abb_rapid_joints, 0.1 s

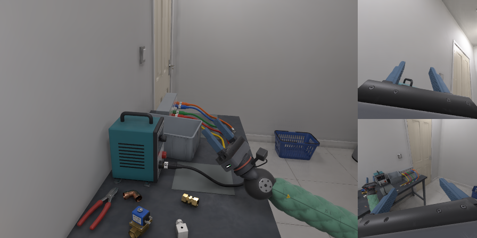R joints 73 43 -63 143 33 -49 -131, 577 58 464, 56 82 -14, 83 -55 13, 110. L joints 29 -7 80 117 -67 25 -129, 394 842 262, 21 72 66, 93 -35 8, 62. Torso joints 749. Camera -242 806 540, 91 20 -37, 22 -97 3
T_ROB_R: MoveAbsJ [73.0,42.6,-63.3,142.5,33.0,-49.4,-130.8], vmax, fine, tool0;
T_ROB_R: g_MoveTo 110.0;
T_ROB_L: MoveAbsJ [29.4,-6.5,80.3,116.6,-66.8,24.8,-129.3], vmax, fine, tool0;
T_ROB_L: g_MoveTo 62.3;
Set_torso [749.1];

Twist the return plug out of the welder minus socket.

T_ROB_R: MoveAbsJ [73.0,42.6,-63.3,142.6,33.0,-49.4,-130.8], vmax, fine, tool0;
T_ROB_L: MoveAbsJ [35.2,-8.0,83.8,115.9,-63.7,21.3,-130.3], vmax, fine, tool0;
